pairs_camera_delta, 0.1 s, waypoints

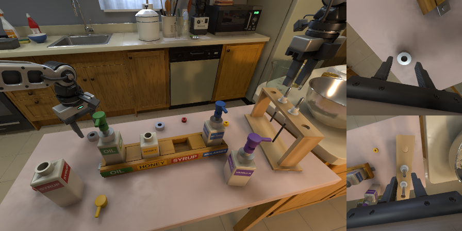R 363 -104 434, 0 77 64, 97 -14 17, 34. L -306 48 523, 0 76 65, -55 54 -63, 54. Base. Camera 425, 0 -77 -64

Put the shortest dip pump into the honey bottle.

R: position x=+0 y=+5 z=+4 rotation rx=+0.1 ry=+0.3 rz=+0.2 | L: position x=+0 y=+0 z=+0 rotation rx=-0.1 ry=+0.1 rz=+0.2 | base forward=+0 left=+0 turn_left=+0.0
